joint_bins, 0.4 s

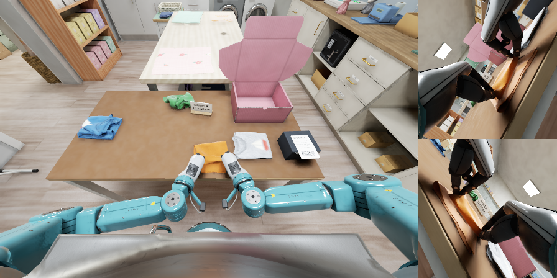R joints 46 36 -101 118 -44 -76 85, 415 -75 832, 63 0 -78, 72 39 58, 0, tips 15 38 125, 16 52 126, 6 45 63. L joints 25 30 -80 116 -50 -66 69, 407 42 833, 63 0 -78, -71 39 -58, 0, tips 15 -40 125, 17 -53 126, 7 -45 63. Torso joints 319. Base. Head 0 54. Camera 137 0 1364, 58 0 -81, 0 -100 0

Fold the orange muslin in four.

128 129 123 132 125 122 129 1 128 128 128 128 128 128 128 128 128 130 128 129 127 131 129 127 0 128 128 128 128 128 128 128 128 128 128 128 128 128 128 128
